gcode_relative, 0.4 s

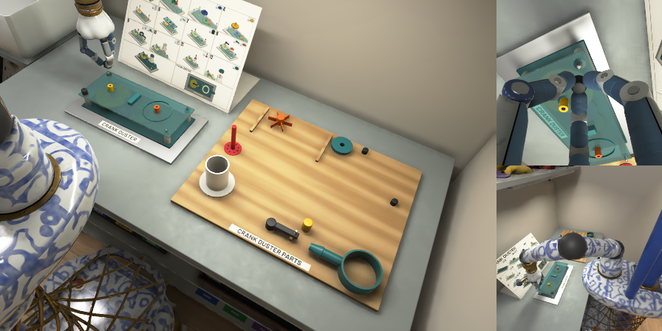R 492 193 106, 0 -1 -100, 59 -80 1, 12, tips 0 -13 146, 11 7 147, -14 8 147. Base. Camera -101 -532 785, 56 24 -79, 48 -87 7

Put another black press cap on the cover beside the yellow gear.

G91 G1 X-0.7 Y2.3 Z-10.9 A0.0 B0.0 C0.0 S0.0
